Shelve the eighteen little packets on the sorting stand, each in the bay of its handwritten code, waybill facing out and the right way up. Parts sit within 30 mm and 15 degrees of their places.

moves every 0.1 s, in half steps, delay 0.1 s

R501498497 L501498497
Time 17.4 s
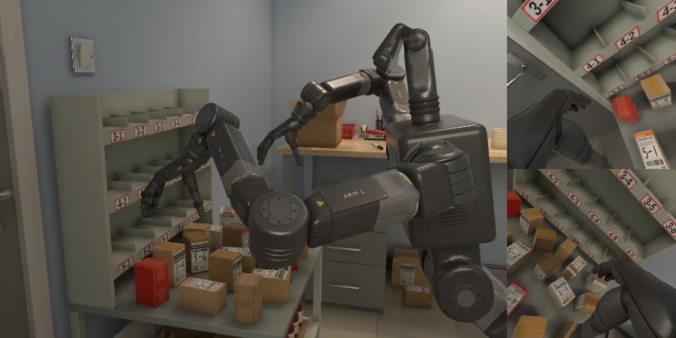C511 R520562599500600500402500517096t515488623i521606624m504606625r487607622l472604602e609502639 L457571500500600500599500483096t515512623i521394624m504394625r487393622l472396602e510559432

R503490497 L502490499
R504476499501500502500e504474494 L504474499501500502500e505496513
R506456498e509450490 L506454498e512486521
R506442498e509434489 L505440496e515474525
R506440498e504434488 L503442497e513468525
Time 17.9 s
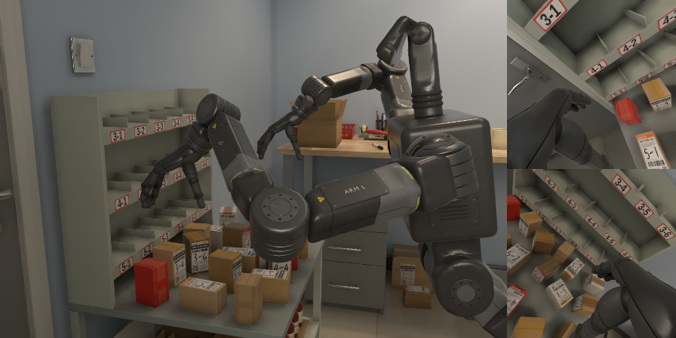C511 R520556599499600500401499517096t515488623i521606624m504606625r487607622l472604602e611498638 L457565500499600500599501483096t515512623i521394624m504394625r487393622l472396602e511558434

R499446498e502438489 L500448500e512466523
R497456499e499442492 L500458500e512468517
R499462498e500448494 L499462498e513470514
R500460500e500448494 L499460498e514472516
R499462498e498448494 L502466499e515474518
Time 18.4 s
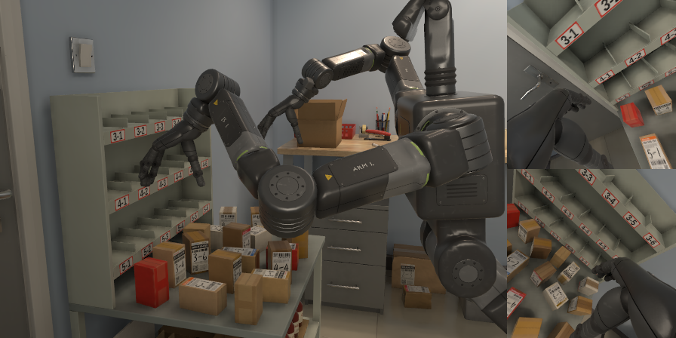C511 R520545599500600500402500517096t515488623i521606624m504606625r487607622l472604602e611483635 L457553500500600500599500483096t515512623i521394624m504394625r487393622l472396602e514550439

R499476498500500500500e492456496 L501480497e515486518
L499494498499500498500e509500514
Le503506509
R502500499
R502496499500500500500 L501494497
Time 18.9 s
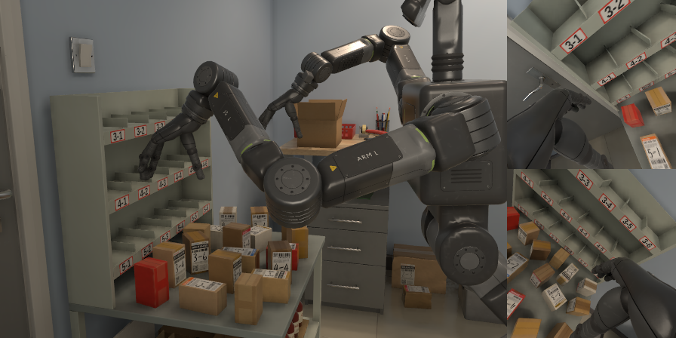C511 R519541599500600500401500517096t515488623i521606624m504606625r487607622l472604602e610474634 L457550500501600500599499483096t515512623i521394624m504394625r487393622l472396602e517547443

hold
R503496497 L504498501t500498501i500502501m500502500r500502500l500501501
L515514518499504503500t500493501i500507501m500508500r500508500l500505503
L528534539494508502500t500489501i500511501m500512500r500512500l500508504
L542552562491512503500t500493500m500512500r500511500l500508504
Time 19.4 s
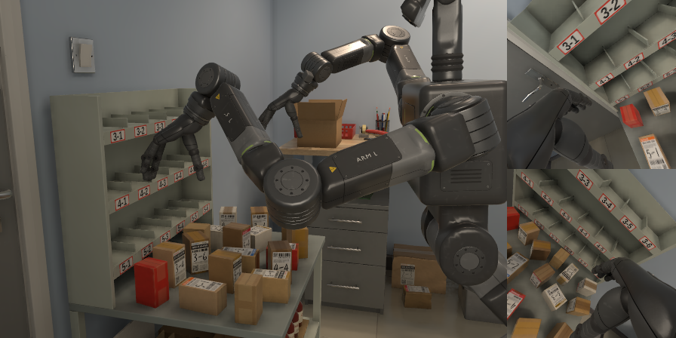C511 R520541599500600500401500517096t515488623i521606624m504606625r487607622l472604602e610475635 L458552502500600499598500481093t515507624i521400625m504399625r488398622l472399604e517548443

L551562575489514504500t500495500i500504500m500505500r500505500l500503501
L558568582489514504500t500497500r500503500l500502501
L559570581489516504500t500488501i500506501m500502500l500502501
L559570579489516504500t500497500i500501500m500501500
L561570579489516506500t500492500i500504500m500503500e509522537
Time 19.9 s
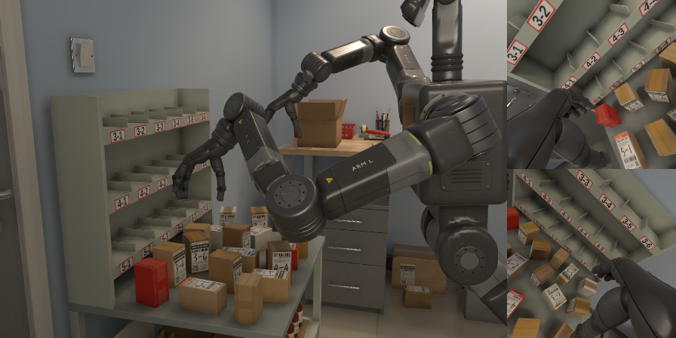C511 R520541599500600500401500517096t515488623i521606624m504606625r487607622l472604602e610475635 L471569521496599489595501469073t515496625i521408626m504407625r488407622l472405607e519557452

L563572578489516506500t500504499i500499499m500501500e503510533
L562572576489516504500e507510538
L561570574491516503500t500505500m500499500e512520549
L561568572491514503500
L554558560493512504500
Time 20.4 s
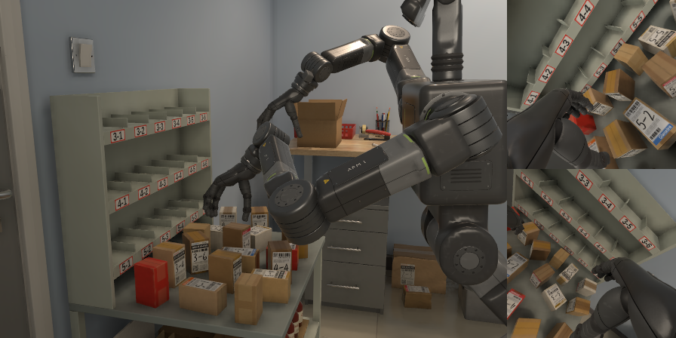C511 R520541599500600500401500517096t515488623i521606624m504606625r487607622l472604602e610474634 L485587540490598481590501457075t515498624i521408625m504408625r488407622l472406608e522561462

R501496497 L543544546495510504500
L526524525496506501500
hold
hold
L499498496
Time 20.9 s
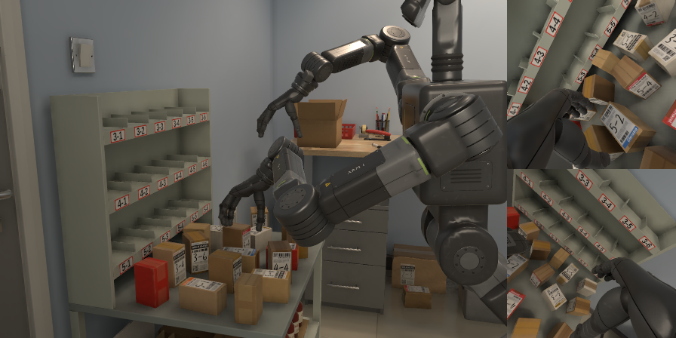C511 R520541599500600500401500517096t515488623i521606624m504606625r487607622l472604602e610474634 L493595549487596477587500451075t515499624i521408625m504408625r488407622l472406608e525565470

hold
hold
hold
L501496496
hold
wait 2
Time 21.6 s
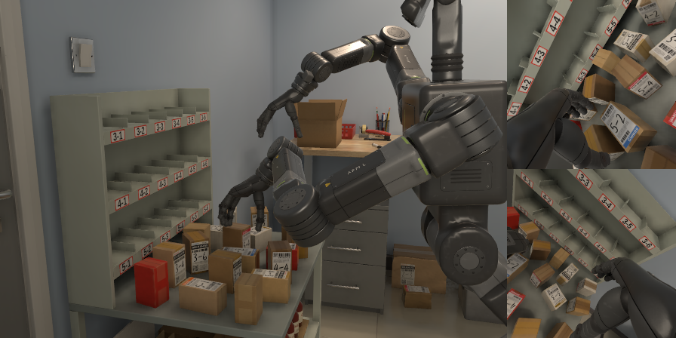C511 R520541599500600500401500517096t515488623i521606624m504606625r487607622l472604602e610474634 L492595548487597477587500452075t515499624i521408625m504408625r488407622l472406608e525565470

hold
B500494498
B501483494
B502470489
B503459485
B503450483
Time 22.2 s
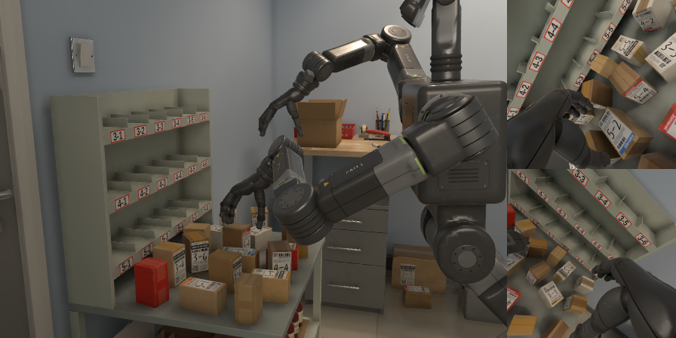C511 R522541605500600500402500519096t515488623i521606624m504606625r487607622l472604602e613475641 L494595555487597478587501450075t515499624i521408625m504408625r488407622l472406608e525565477

B503445481
B503444480
B503446480
B502452483
B502460486
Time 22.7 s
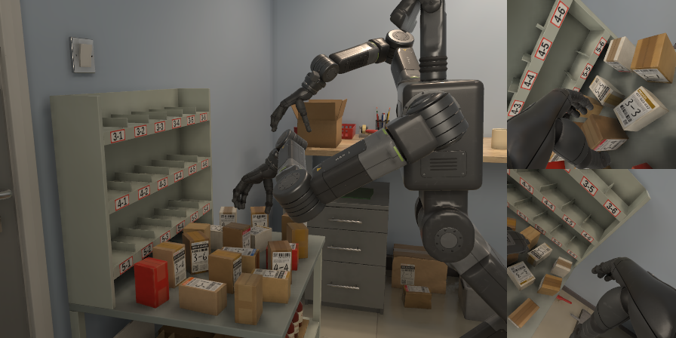C511 R532541641500600499403500525096t515488623i521606624m504606625r487607622l472604602e625475667 L501595592485597478583500444075t515499624i521408625m504408625r488407622l472406608e526565511

B502471490
B501484494
hold
hold
hold
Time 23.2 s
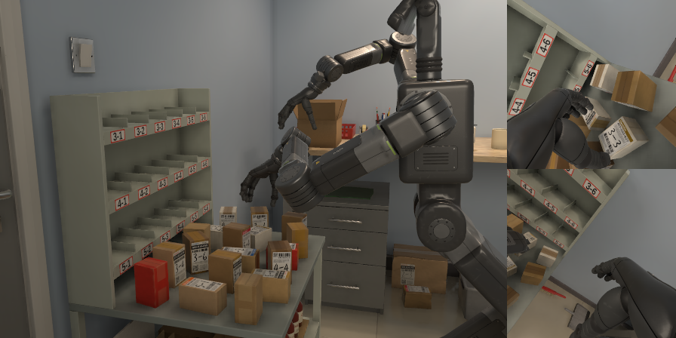C511 R538541656500600499404500528096t515488623i521606624m504606625r487607622l472604602e631474679 L505595608485596479581500442075t515499624i521408625m504408625r488407622l472406608e528566525

hold
hold
hold
hold
hold
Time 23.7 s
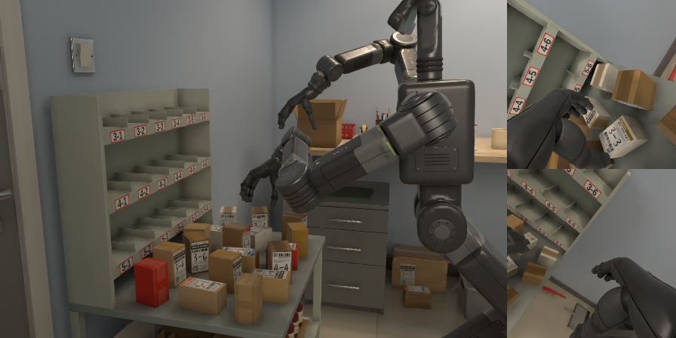C511 R538541655500600499404500529096t515488623i521606624m504606625r487607622l472604602e632475679 L505595608485597479581500442075t515499624i521408625m504408625r488407622l472406608e528565526

hold
hold
hold
L502528499
L499560498
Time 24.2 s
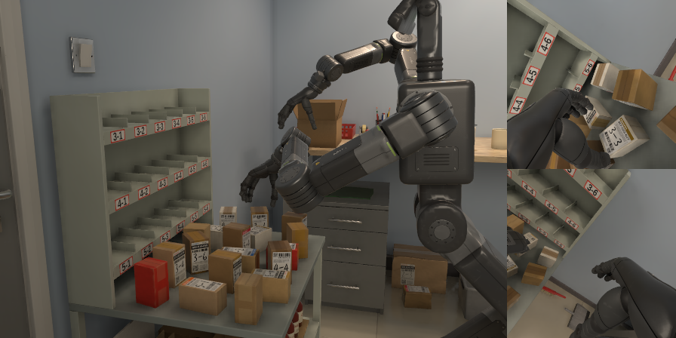C511 R538541655500600500404500528096t515488623i521606624m504606625r487607622l472604602e632474679 L505595608485597479581500442075t515499624i521408625m504408625r488407622l472406608e528565526

L498588494
L498592494
L499588492
L497572492e514522491
L496552493e508512493
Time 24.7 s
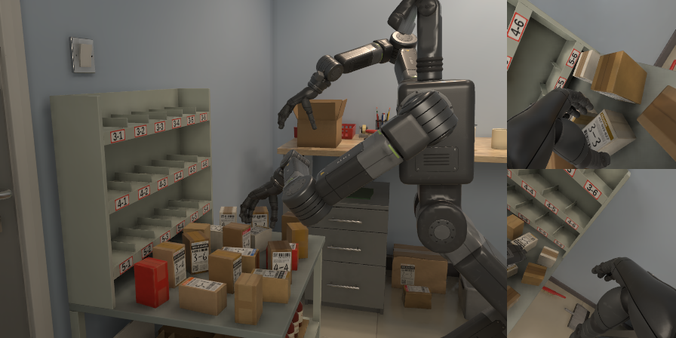C511 R538541655500600500404500528096t515488623i521606624m504606625r487607622l472604602e632474679 L504614607485597479581500442075t515499624i521408625m504408625r488407622l472406608e533573523

L496538493
L498518494
L501506496
hold
hold
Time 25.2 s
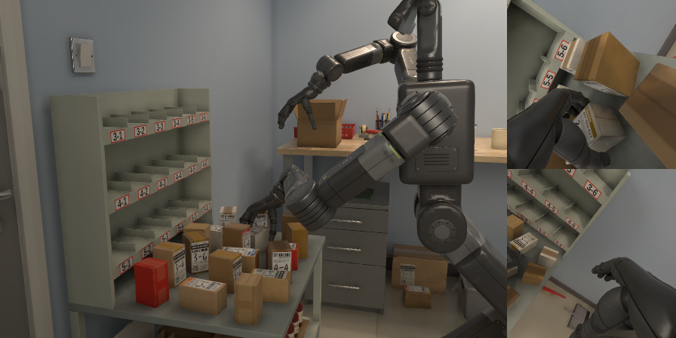C511 R538541655500600500404500528096t515488623i521606624m504606625r487607622l472604602e632474679 L504623606485597479581500442075t515499624i521408625m504408625r488407622l472406608e534575522

Lt500495500i500506500m500505500r500505500l501504502
hold
Lt500495500i500506500m500505500r500505500
Lt500495500i500506500m500505500r500505500l500506501
Lt500495500i500506500m500505500r500505500
Li500505500m500505500r500505500l500505500
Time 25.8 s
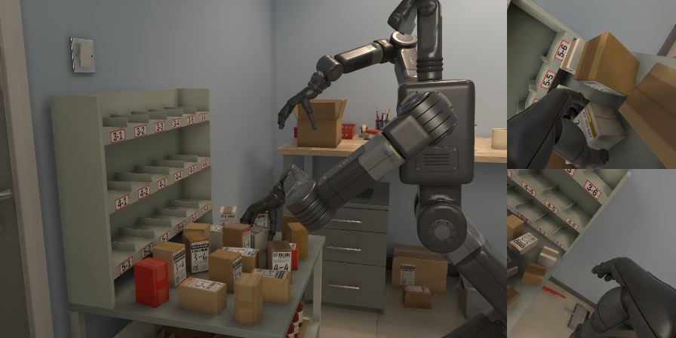C511 R538541655500600500404500528096t515488623i521606624m504606625r487607622l472604602e632474679 L504623606485597479581500442063t515493624i521415625m504414625r488413622l473412609e534575522

Lt500496500i500505500m500505500r500505500l500503500
Lt500496500i500505500m500505500r500505500l500503500
Lt500501500i500500501m500505500r500505500l500504500
Lt500498500i500501500m500501500r500506500l500505500
Lt500491500i500503500r500501500l500504500
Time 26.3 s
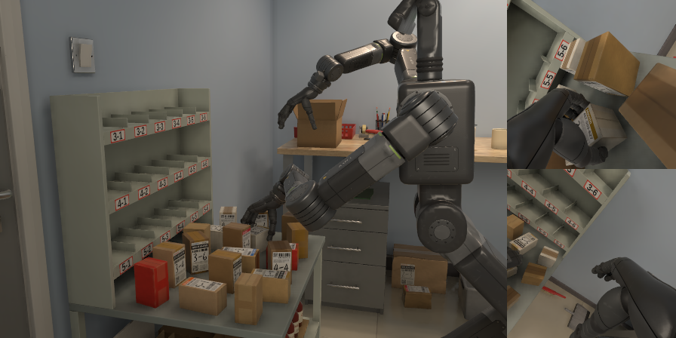C511 R538541655500600500404500528096t515488623i521606624m504606625r487607622l472604602e632474679 L504623606485597479581500442054t515490624i521421625m504421626r488421622l473419610e534575522

Lt500484499i500507499m500501499r500501500
L501484497502498499500t500483498i500507499m500503499
L502460493507496502500t500484498i500509499m500505499l500499500
L501436491514490504500
L499420490523482507500
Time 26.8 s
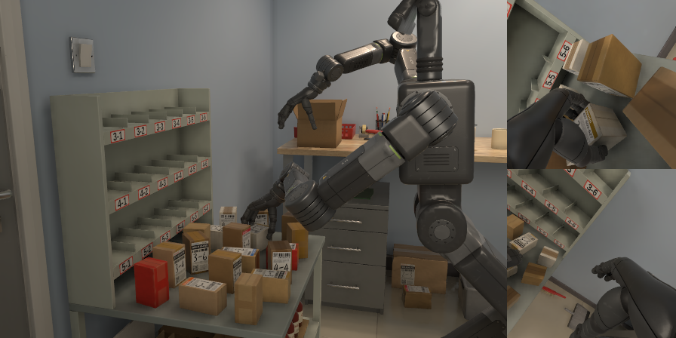C511 R538541655500600500404500528096t515488623i521606624m504606625r487607622l472604602e632474679 L504620606485597480582501443052t516487624i521421625m504421625r487421622l473422610e534575521

L495416491530476507500r500503499l500499500
L491420492530474509500e495496485
L487424494530474509500e494496489
L481426494531474510500e496498493
L477426489531474510500e499500492
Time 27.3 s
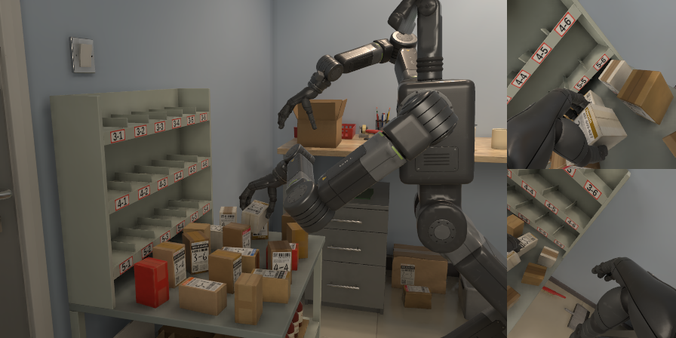C511 R538541655500600500404500528096t515488623i521606624m504606625r487607622l472604602e632474679 L502601605480598500590518461052t516488624i521421625m504421625r487421621l473420610e533574517

L475426483530474509500e497498492
L471426478530474509500e497498492
L470428474530472509500e497498492
L467428471529472511500t498485498r501502500l500499500e496496493
L466428469529472511500e494494496
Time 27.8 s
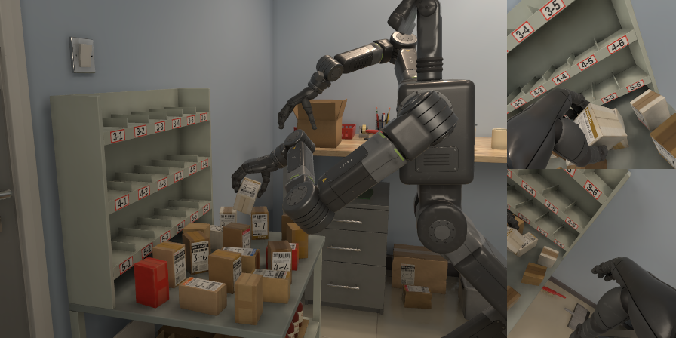C511 R538541655500600500404500528096t515488623i521606624m504606625r487607622l472604602e632474679 L495583602471593521594532490052t516488624i521421625m504421625r487421621l473420610e532574514

L464428468529472511500e494494496
L464426468529472511500
L463428466529472509500
L465430466530472509500
L465430466531472510500
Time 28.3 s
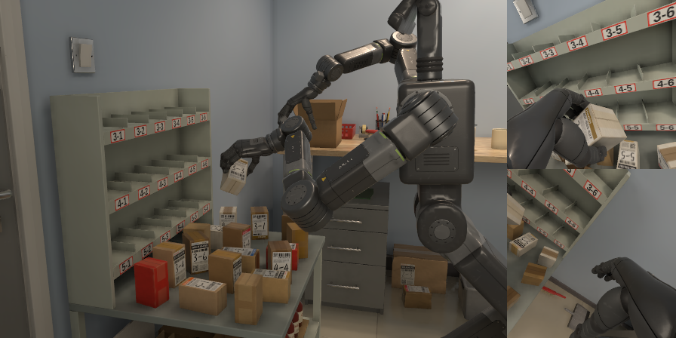C511 R538541655500600500404500528096t515488623i521606624m504606625r487607622l472604602e632474679 L485565595456583534590539522052t514488624i521422625m504421625r488421622l473419610e531573514

L465430466529472511500e491488505
L463430466529472511500t501485498r500502500l500499500e487484506
L462432464529472511500e488484508
L465436466529472511500e491486511
L465432466529472511500
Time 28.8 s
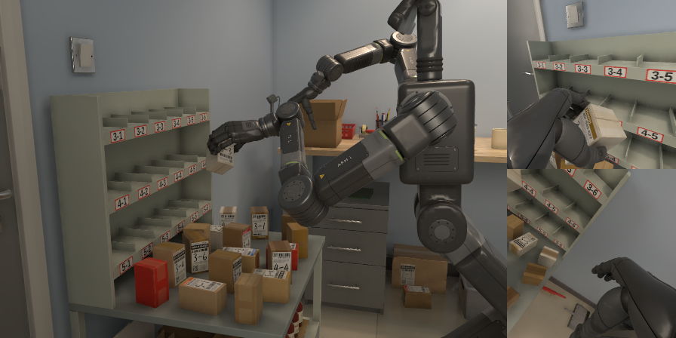C511 R538541655500600500404500528096t515488623i521606624m504606625r487607622l472604602e632475679 L475548587440569542578536552052t514488624i521422625m504421625r488421622l473419610e529570515

L465434466529474511500
L465436466529474511500
L463436466530472513500
L466436467530472513500t502485498l500499500
L465438466530474513500e486472520
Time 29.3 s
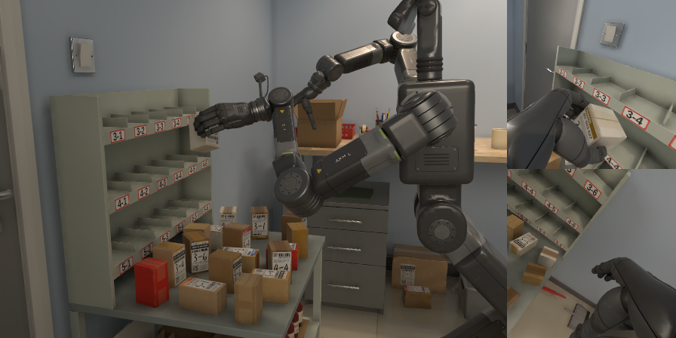C511 R538541655500600500404500528096t515488623i521606624m504606625r487607622l472604602e632474679 L465531579425551541559526576052t514488624i521422625m504421625r488421622l473419610e527566520

L465438466531474510500e485468518
L463438466531474510500
L466440467529474511500
L469446471525476511500
L474454475522480509500
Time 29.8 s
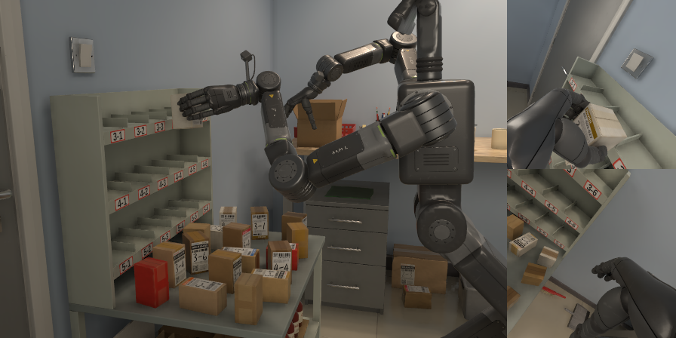C511 R538541655500600500404500528096t515488623i521606624m504606625r487607622l472604602e632474679 L455516571412534533538509592052t515488624i521421625m504421625r488421622l473418610e524558525

L482468483515486507500
hold
hold
hold
hold
hold
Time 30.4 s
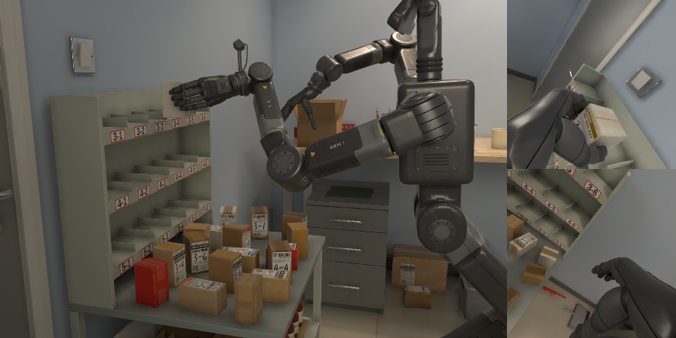C511 R538541655500600500404500528096t515488623i521606624m504606625r487607622l472604602e632475679 L451509567407526527528500596052t515488624i521421625m504421625r488421622l473418610e523554529

L503498497
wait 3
L477500506
L452504514e494482508
L435506520e494472513
L432504519e493468515
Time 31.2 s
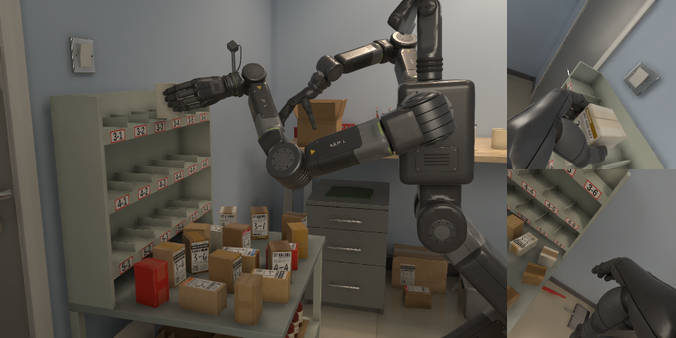C511 R538541655500600500404500528096t515488623i521606624m504606625r487607622l472604602e632475679 L445510570407526527528500596052t515488624i521421625m504421625r488421622l473418610e522552530

L438498517e496466518
L446498514e495466516
L455498511501502502500e492466507
L467502507e491472499
L480508503e492482496
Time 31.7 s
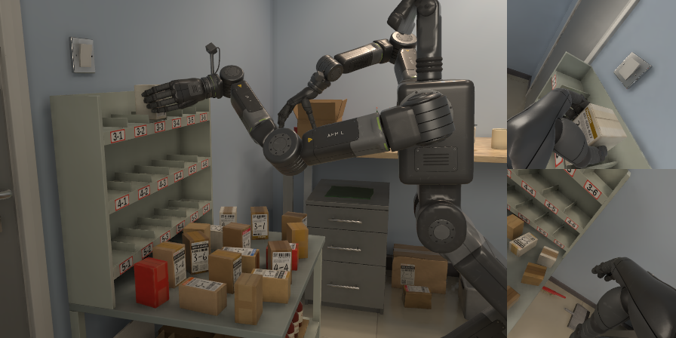C511 R538541655500600500404500528096t515488623i521606624m504606625r487607622l472604602e632475679 L430511574407526527529500596052t515488624i521421625m504421625r488421622l473418610e521544533

L491510499
L499508496
L501502497
hold
hold
Lt500492500i499504500m500502500r500501500
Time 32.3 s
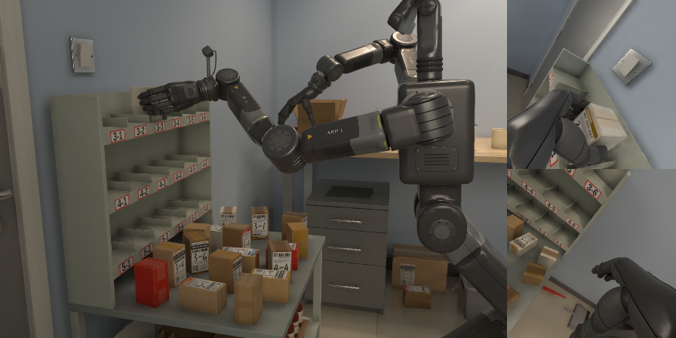C511 R538541655500600500404500528096t515488623i521606624m504606625r487607622l472604602e632474679 L428513575407525528529501596052t516488624i521422625m504421625r488421622l473418610e520542532

L501498496t501500500i499500500m500501500r500501500
Lt500501500i500499500m500499500r500499500l500499500
Lt500501500i500498500m500498500r500498500l500498500
L501498497t500501500i501498500m500497500r500497500l500498500
Lt500502500i500497500m500497500r500496500l500497500
L501496497t500508500i500491500m500491500r500491500l500492499
L505496496t499509500i500489500m500490500r500490500l500491498
L525498492t499506500i500492500r500492500l500494498
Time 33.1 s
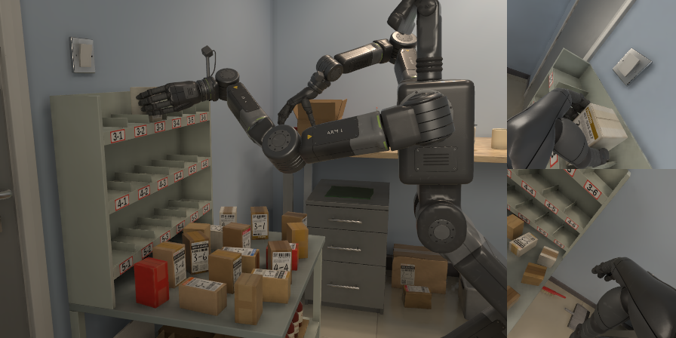C511 R538541655500600500404500528096t515488623i521606624m504606625r487607622l472604602e632474679 L428513575407525528529500596066t516495624i521414626m504414625r488414622l472410609e520542532

L547500484t499501500
L570502476499500498500
L583504470497502499500
L595516463496506495500e509556452
L598530460494512494500e512560443
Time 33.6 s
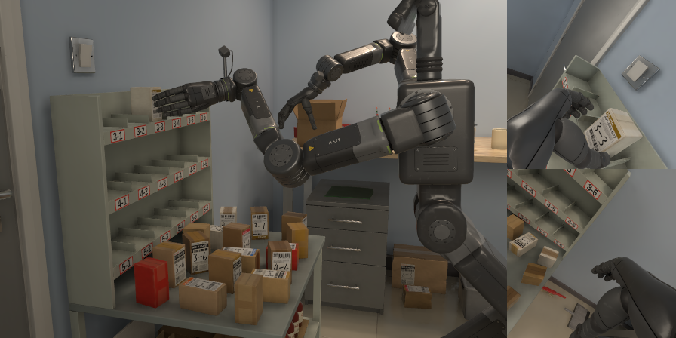C511 R538541655500600500404500528096t515488623i521606624m504606625r487607622l472604602e632475679 L443514570408526528530501595075t515498624i521409626m504408625r488408622l472407607e521550528

L584556463490522489500e519568432
L563578468485528486500e527572425
L545594472484532484500e533570419
L540600474484534484500e540566412
L535600473484536484500e544558411
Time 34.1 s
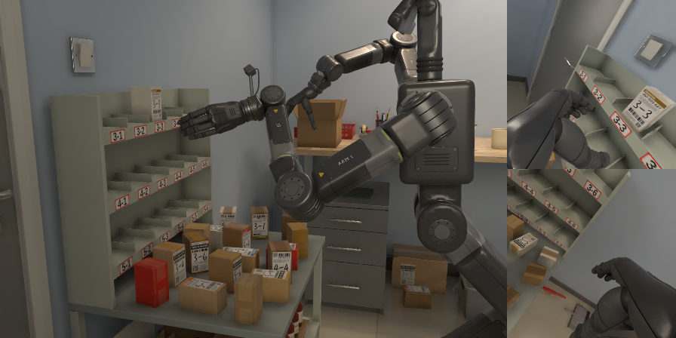C511 R538541655500600500404500528096t515488623i521606624m504606625r487607622l472604602e632474679 L460531563419539544550506587075t515498624i521409626m504408625r488408622l472407607e526567510

L539602472484536484500e548552405
L540598469484534484500e552542406
L542600469484534484500e555532403
L544596468484532484500e555520403
L548598467485532482500e557510402
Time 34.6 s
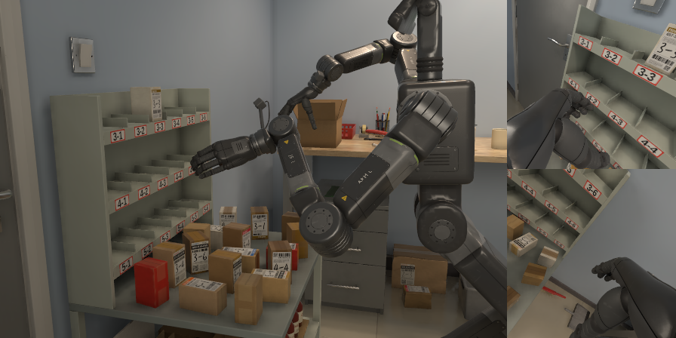C511 R538541655500600500404500528096t515488623i521606624m504606625r487607622l472604602e632475680 L471558557441556558574509566075t515498624i521409626m504408625r488408622l472407607e538579487

L550592466485532482500e556500405
L552596465483534482500e556490405
L552592465483532482500e552482412
L550586466485530482500e547474421
L542570473488526485500e536472437
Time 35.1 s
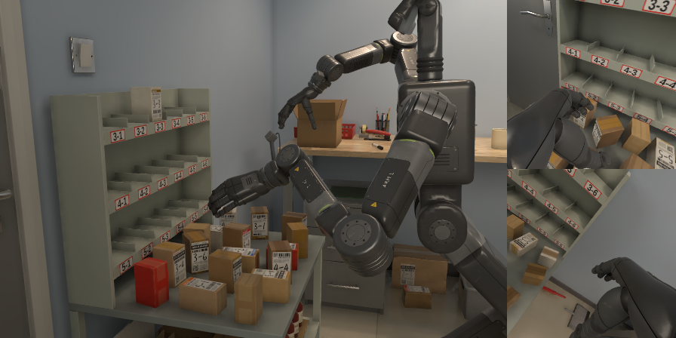C511 R538541655500600500404500528096t515488623i521606624m504606625r487607622l472604602e632475680 L485582548468571562590504542075t515498624i521409626m504408625r488408622l472407607e552578464

L533554478490520489500
L519532487494512494500
hold
hold
hold
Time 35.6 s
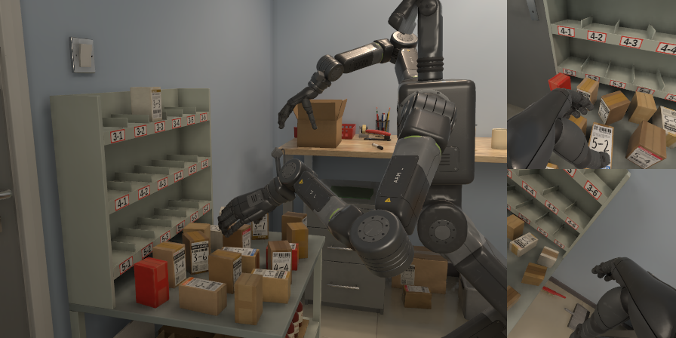C511 R538541655500600500404500528096t515488623i521606624m504606625r487607622l472604602e632475680 L491592545480577561595500531075t515498624i521409626m504408625r488408622l472407607e558574454

hold
hold
L496498501
hold
hold
L500500500
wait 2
B500497498
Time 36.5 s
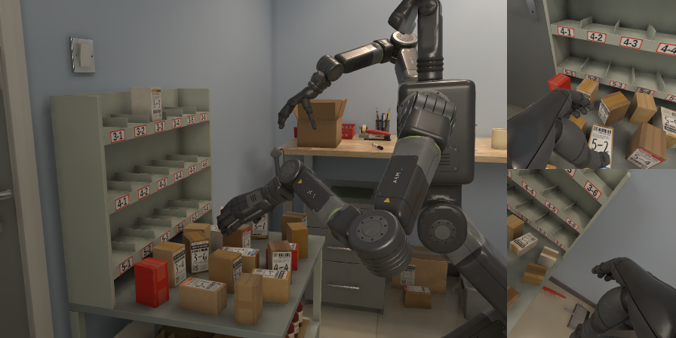C511 R538541655500600500404500528096t515488623i521606624m504606625r487607622l472604602e632475680 L490592545480577561595500531075t515498624i521409626m504408625r488408622l472407607e558574454

B502487491
B504473480
B505459470
B506449463
B507442459
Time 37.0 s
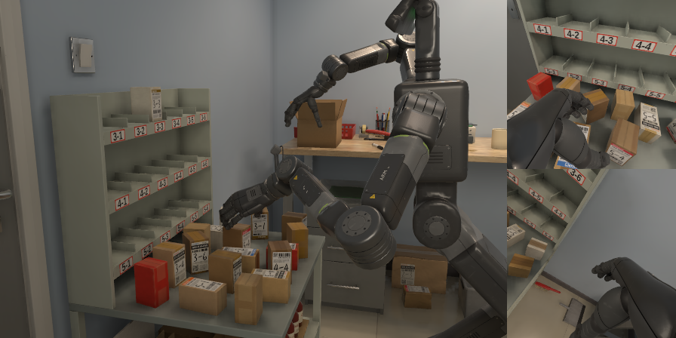C511 R546541671500600500406500534096t515488623i521606624m504606625r487607622l472604602e640475688 L492592565484576563597500525075t515498624i521409626m504408625r488408622l472407607e554574467

B507439456
B506440456
B506445460
B505454467
B504466475
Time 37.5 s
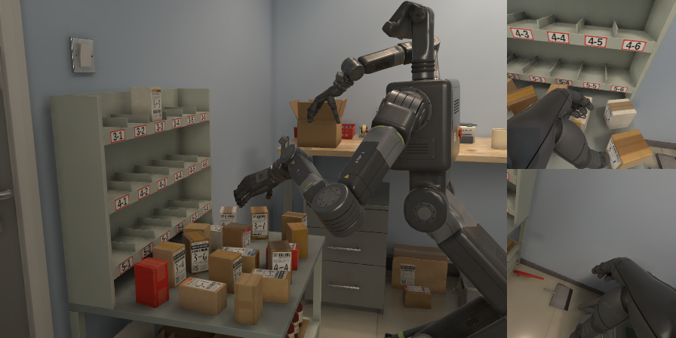C511 R570541711500600499412500548096t515488623i521606624m504606625r487607622l472604602e665474713 L501592614493577564599500510075t515498624i521409626m504408625r488408622l472407607e548574507

B502480485
hold
hold
hold
hold
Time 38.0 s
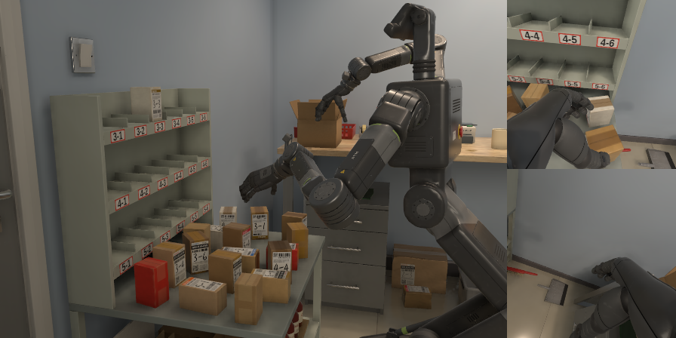C511 R577541719500600500414500551096t515488623i521606624m504606625r487607622l472604602e674474720 L504592624496577564600500507075t515498624i521409626m504408625r488408622l472407607e547574519

hold
hold
hold
hold
hold
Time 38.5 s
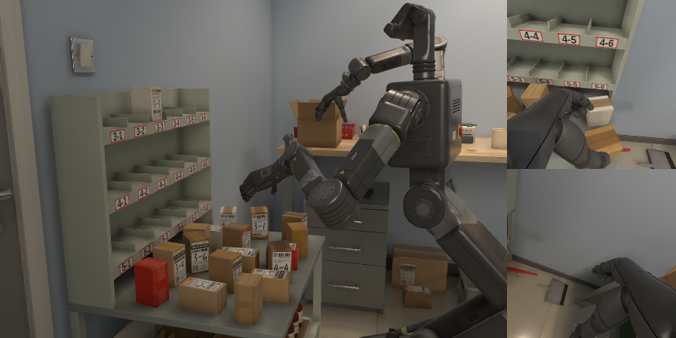C511 R577541719500600500414500551096t515488623i521606624m504606625r487607622l472604602e674475720 L504592625496577564600500507075t515498624i521409626m504408625r488408622l472407607e547574520

L497528499
L498558501
L499580511
L499582522
L498576526
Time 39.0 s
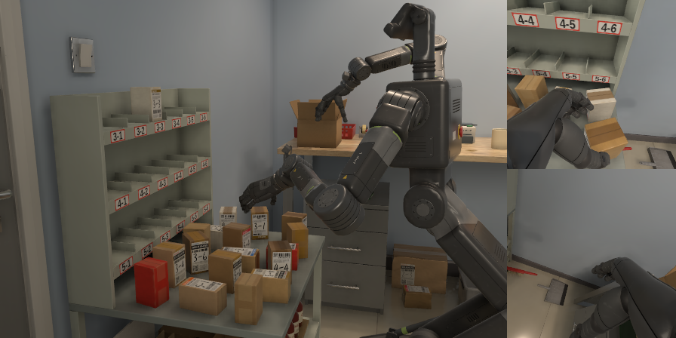C511 R577541719500600500414500551096t515488623i521606624m504606625r487607622l472604602e674475720 L504603626496577564600500507075t515498624i521409626m504408625r488408622l472407607e551577520

L499562522e514524523
L499548515
L498532511
L500518506
hold
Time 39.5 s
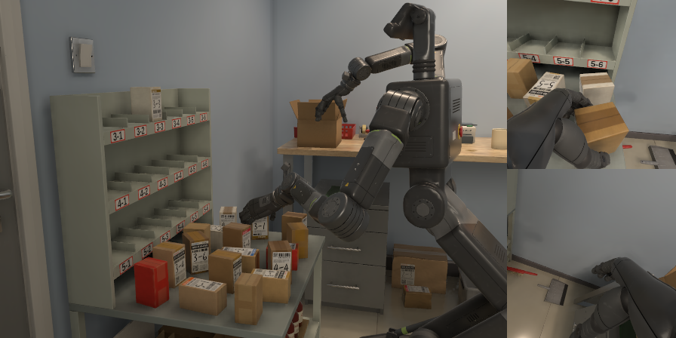C511 R577541719500600500414500551096t515488623i521606624m504606625r487607622l472604602e674474720 L503617630496576564600500507075t515498624i521409626m504408625r488408622l472407607e554584525

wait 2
Lt500495500i500504500m500505500r500504500l500510502
hold
Lt500495500m500505500r500504500l500509501
Lt500495500i500504500m500505500r500505500l500505500
Li500504500m500505500l500505500
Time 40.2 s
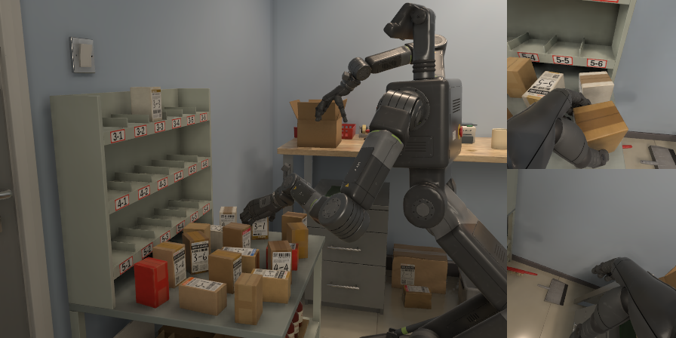C511 R577541719500600500414500551096t515488623i521606624m504606625r487607622l472604602e674474720 L503617631496577564600500507067t515494624i521412626m504412625r488411622l472416609e555584526

Lt500496500i500504500m500505500r500505500l500505500
Lt500496500i500504500m500505500r500505500l500505500
Lt500496500i500504500m500505500r500505500l500505500
Lt500501500i500505500m500505500r500505500l500505500
Lt500501500i500505500m499500500r500505500l500505500
